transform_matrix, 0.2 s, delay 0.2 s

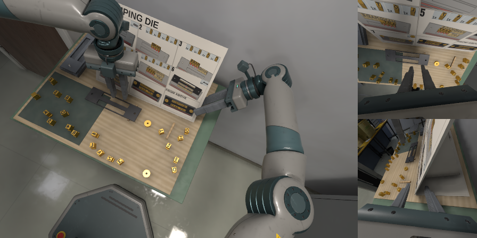R 693 -151 83, -40 62 -68, 88 7 -46, 50. L 579 101 130, -19 -6 -98, 33 -94 0, 26. Base. Camera 381 -155 717, 35 7 -94, 46 -88 10
right matrix: 0.240 0.885 -0.400 0.693 0.785 0.066 0.616 -0.151 0.571 -0.462 -0.679 0.083; gripper: 0.050
left matrix: 0.925 0.329 -0.188 0.579 0.323 -0.944 -0.065 0.101 -0.199 -0.001 -0.980 0.130; gripper: 0.026
base: 0.000 0.000 0.000

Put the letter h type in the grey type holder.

right matrix: 0.238 0.886 -0.397 0.697 0.786 0.065 0.615 -0.154 0.571 -0.459 -0.681 0.090
left matrix: 0.925 0.329 -0.188 0.579 0.323 -0.944 -0.064 0.101 -0.198 -0.001 -0.980 0.130
